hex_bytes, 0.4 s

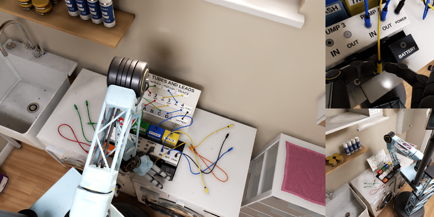R 6 1337 378, 45 88 18, 59 -14 -79, 18, tips 0 -21 158, 30 125 157, 0 19 160, -30 125 157. Base. Camera 1401, 4 88 48, 100 -5 0

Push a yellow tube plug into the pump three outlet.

7ED80F85C8927A770BDF6800800800800800800800800800800800800800800800
